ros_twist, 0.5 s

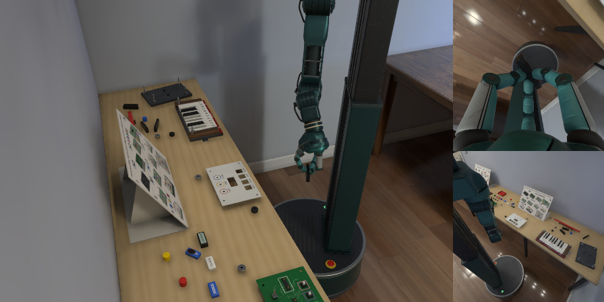R 77 324 102, 4 0 -100, 49 -87 2, 11, tips 0 -14 150, 14 8 152, -10 6 151. Base. Camera 184 1436 954, 13 -81 -58, -99 -14 -3

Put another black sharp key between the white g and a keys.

twist: {linear: {x: 0.002, y: 0.000, z: 0.000}, angular: {x: 0.00, y: 0.00, z: 0.00}}
gripper: {position: 0.000}
thumb: {thumb_x: 0.000, thumb_y: 0.000, thumb_z: 0.000}
index: {index_x: 0.000, index_y: 0.000, index_z: 0.000}
middle: {middle_x: 0.000, middle_y: 0.000, middle_z: 0.000}
cmd_vel: {linear: {x: 0.127, y: -0.013}, angular: {z: -0.430}}
